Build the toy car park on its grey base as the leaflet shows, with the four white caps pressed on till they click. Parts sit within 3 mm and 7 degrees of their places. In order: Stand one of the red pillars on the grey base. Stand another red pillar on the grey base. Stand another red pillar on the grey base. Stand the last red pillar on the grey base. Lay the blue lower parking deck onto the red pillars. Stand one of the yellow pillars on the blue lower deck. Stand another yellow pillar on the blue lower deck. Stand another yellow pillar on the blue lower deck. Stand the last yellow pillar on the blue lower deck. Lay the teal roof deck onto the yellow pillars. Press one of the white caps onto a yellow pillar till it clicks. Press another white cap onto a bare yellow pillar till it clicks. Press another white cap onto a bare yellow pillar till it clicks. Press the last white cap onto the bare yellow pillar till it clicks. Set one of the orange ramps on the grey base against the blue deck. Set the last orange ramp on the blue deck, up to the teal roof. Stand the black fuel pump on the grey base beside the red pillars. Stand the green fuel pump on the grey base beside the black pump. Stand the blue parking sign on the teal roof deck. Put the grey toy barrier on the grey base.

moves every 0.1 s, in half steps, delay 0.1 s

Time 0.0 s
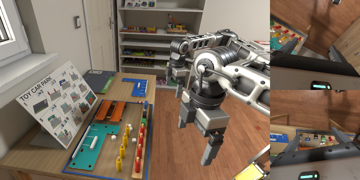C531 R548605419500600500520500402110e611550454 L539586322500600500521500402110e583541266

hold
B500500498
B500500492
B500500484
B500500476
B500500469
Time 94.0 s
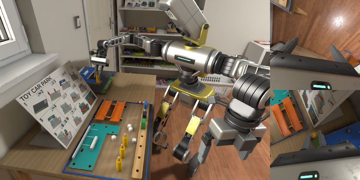C531 R434621493479586454409501542020e498575568 L561599320499600500599501512110e621560357

R432486614502532501500
R433486612502532501500
R430486613500532500500
R431490616500532500500e504502502
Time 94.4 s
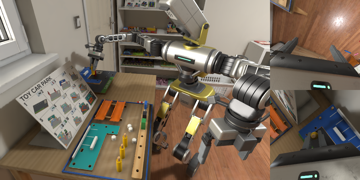C531 R422618515470586459420500560020e503573571 L561599320499600500599501512110e621560357

R434492615502530501500e495506497
R435494613502528501500e484508492
R436498607502524501500
R441506596502518501500
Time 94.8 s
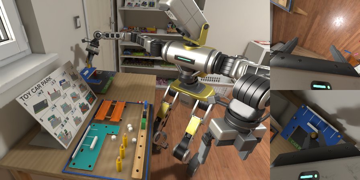C531 R409616540463586466434501575020e500575569 L561599320499600500599501512110e621560357

R455512578502510501500
R467518557
R479522534502502501500
R488522516
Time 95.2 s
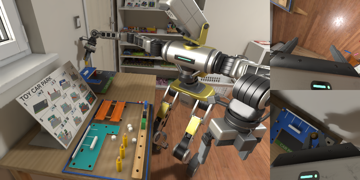C531 R400620556460587470440500580020e494575566 L561599320499600500599501512110e621560357

R495514506
hold
R501502498
hold
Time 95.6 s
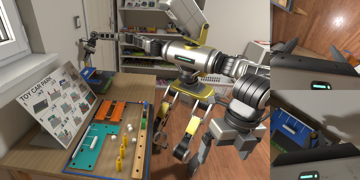C531 R399622557460587470440500580020e493575565 L561599320499600500599501512110e621560357

hold
R501504498
R501508498498500499500
R501512498
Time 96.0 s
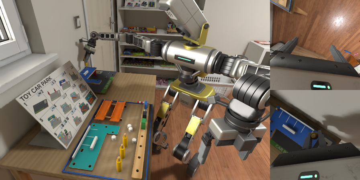C531 R400623556460587470440500580020e493575565 L561599320499600500599501512110e621560357

R501510498
R501508498
R500508500
R500510500500500500500
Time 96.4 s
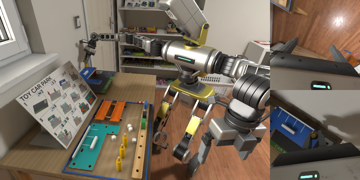C531 R400625556460586469440501580020e493576565 L561599320499600500599501512110e621560357

R500510500
R500508500
R500508500
R500506500
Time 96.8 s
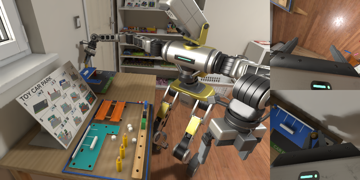C531 R400627556460586469440501580020e493576565 L561599320499600500599501512110e621560357

hold
hold
R500502500
hold
hold
hold
R500500500
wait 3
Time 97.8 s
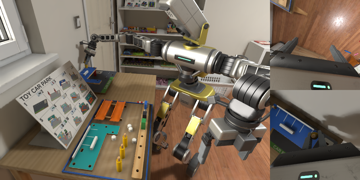C531 R400627556460586469440501580020e493576565 L561599320499600500599501512110e621560357

R500500500500500500512
hold
hold
hold
R500496500
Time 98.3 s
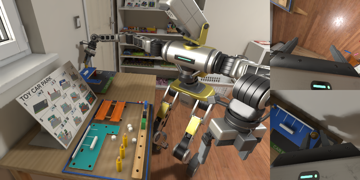C531 R400627556460586469440501580032e493576565 L561599320499600500599501512110e621560357

R500482500
R501462498
R502438496
R507422490
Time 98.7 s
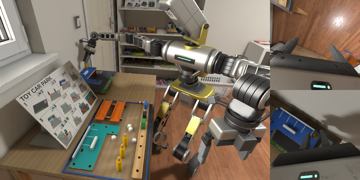C531 R400619556460586469440501580032e494575565 L561599320499600500599501512110e621560357

R512414479500498500500
R519418467
R524434452500498500500
R533452438501496498500e513498509
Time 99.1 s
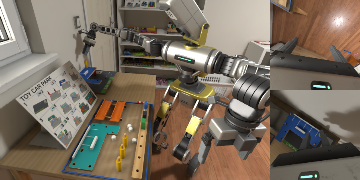C531 R404601547461587469439500579032e495572567 L561599320499600500599501512110e621560357

R541474422501494498500e513504511
R547492410501494498500
R553510397501494498500
R558518388501492498500
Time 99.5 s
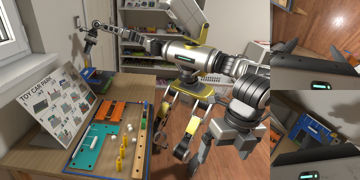C531 R414600527463587469435500576032e499572569 L561599320500600500599500512110e621559357

R562522384502492496500
R563522382502492496500e488500492
R562520381501492498500e481504488
R563520382499492497505e471506481
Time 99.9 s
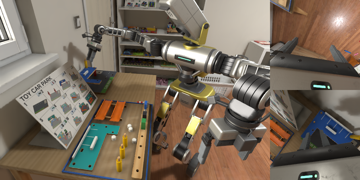C531 R425604505466588468432499573032e498572568 L561599320500600500599500512110e621560357

R562520384500492496500
R562522384502492496500
R561522383501492498500
R562520384501492498500
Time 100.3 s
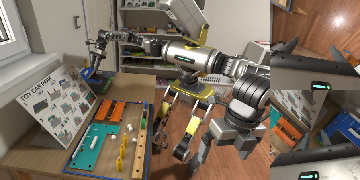C531 R440609476469589467427500569037e488573561 L561599320499600500599501512110e621560357

R562520385502492496500
R562520385504492497500
R562522384503492499500
R562520384501494498500e441522390
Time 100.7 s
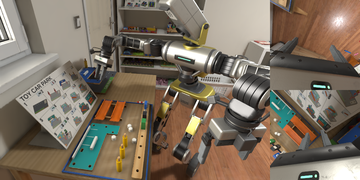C531 R451613455472590468424500565037e473578543 L561599320500600500599500512110e621560357

R562520384501494498500e450514386
R561520383501492498500e460516378
R562520384503492499500
R562520384504492497500
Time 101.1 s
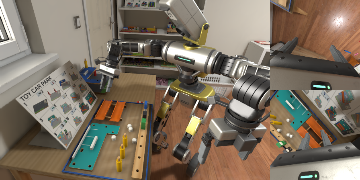C531 R463617429475591468421500561037e463582516 L561599320499600500599501512110e621560357

R562520384501492498500
R562522384501492498500
R564522385501492498500
R562520384501492498500
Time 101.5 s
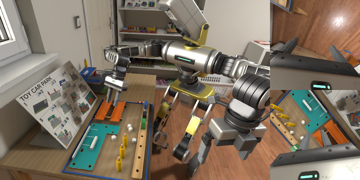C531 R476622404478592468418500557037e464585488 L561599320499600500599501512110e621560357

R561522387501494498500
R556526392500496500500
R547528410500496500500
R537530429
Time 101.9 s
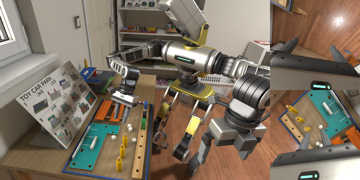C531 R488628380480593469416500554037e474587466 L561599320499600500599501512110e621560357

R522530455
R512526477
R503514490
hold
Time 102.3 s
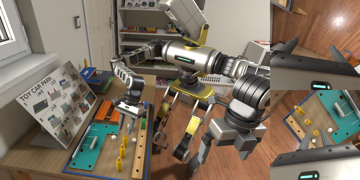C531 R490632375480593468415500553037e478589460 L561599320499600500599501512110e621560357

hold
R500502500
R500510500
R500520500
R500532500
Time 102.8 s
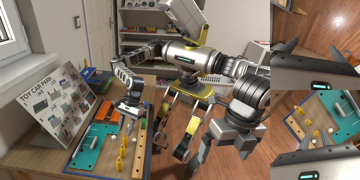C531 R491634375480593468415500553037e478590460 L561599320499600500599501512110e621560357

R500544500
R500548500
R500544500
R499534502
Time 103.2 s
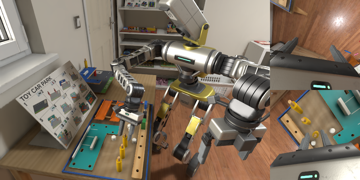C531 R490644375480593468415500553037e479594461 L561599320499600500599501512110e621560357

R500524500
R500512500
hold
hold
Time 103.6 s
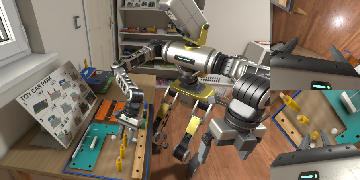C531 R490647375480593468415500553037e479596461 L561599320499600500599501512110e621560357

R500498500500500500463
hold
hold
R500500500
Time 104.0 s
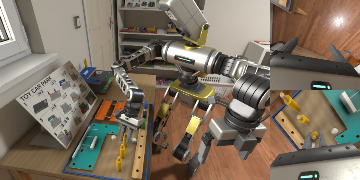C531 R491647375480593468415500553020e479596461 L561599320499600500599501512110e621560357

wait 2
R499484502
R497468505
R491458518500502500500
R480458535500504500500
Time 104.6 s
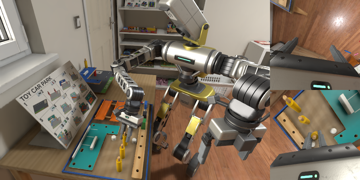C531 R490642376480593468415500553020e477593462 L561599320499600500599501512110e621560357

R466458559500508500500
R455462578500512500500
R445474598501520498500e454480584
R439482608501526498500e457482595
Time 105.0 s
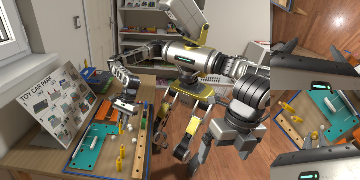C531 R481633393477592470421500561020e469590477 L561599320499600500599501512110e621560357

R437486614500528500500e464490603
R436488615502528501500
R434488615503530499500
R436488615501530498500
